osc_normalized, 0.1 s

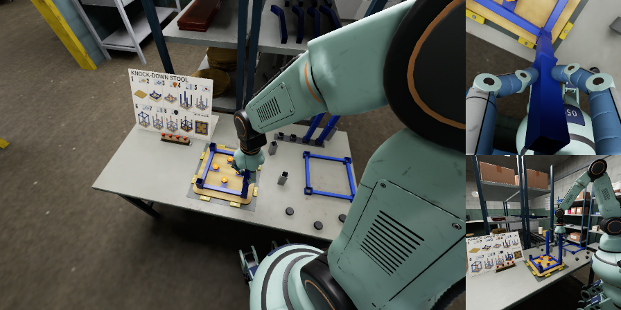R 308 86 230, -5 0 -100, -44 -90 2, 20, tips 0 -15 145, 17 9 146, -17 10 146. Base. Camera 42 195 783, 54 -12 -84, -21 -98 0

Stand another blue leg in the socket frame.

[-0.002, 0.002, -0.002, 0.000, 0.000, 0.000, 0.93, 0.000, 0.000, 0.000, 0.000, 0.000, 0.000, 0.000, 0.000, 0.000, 0.000, 0.000, 0.000]
